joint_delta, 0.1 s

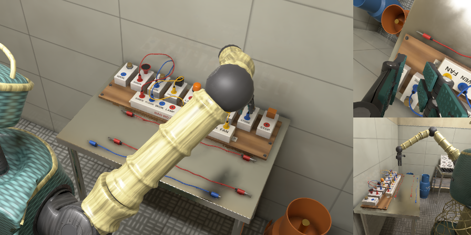R joints 137 27 20 91 -64 -65 21, 827 -398 1075, 6 -37 -93, -20 91 -37, 30. Torso joints 651. Base. Camera -319 -665 2198, 62 30 -72, 47 -88 4

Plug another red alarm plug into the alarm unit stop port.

R490467476513461448383500 B500500500
